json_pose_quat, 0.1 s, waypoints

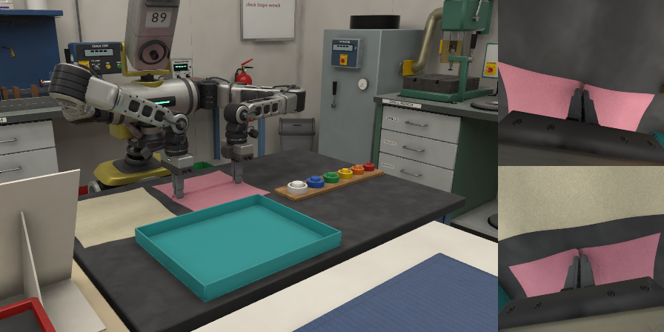R 317 -55 14, 1 0 -100, -100 0 -1, 2. L 317 152 13, 1 -1 -100, 100 0 1, 2. Base. Camera 1395 -621 473, -76 58 -30, 61 80 0
{"right": {"position": [0.317, -0.055, 0.014], "rotation": [0.002, -0.707, 0.707, -0.003], "gripper": 0.002}, "left": {"position": [0.317, 0.152, 0.013], "rotation": [0.004, 0.707, 0.707, 0.000], "gripper": 0.002}, "base": [0.000, 0.000, 0.000]}

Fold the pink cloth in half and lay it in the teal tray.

{"right": {"position": [0.317, -0.055, 0.029], "rotation": [-0.002, -0.707, 0.707, -0.002], "gripper": 0.000}, "left": {"position": [0.317, 0.152, 0.028], "rotation": [0.000, 0.707, 0.707, -0.003], "gripper": 0.000}}
